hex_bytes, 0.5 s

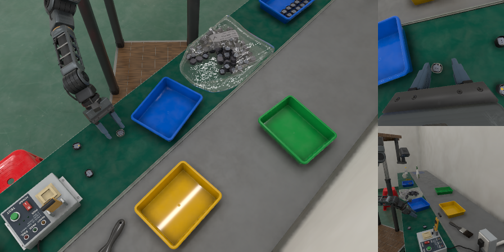R -275 1011 538, 49 74 -46, -69 1 -73, 52. Camera 1052, 0 88 48, 100 0 0

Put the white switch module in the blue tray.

7DD7FC8247EF82380A72B
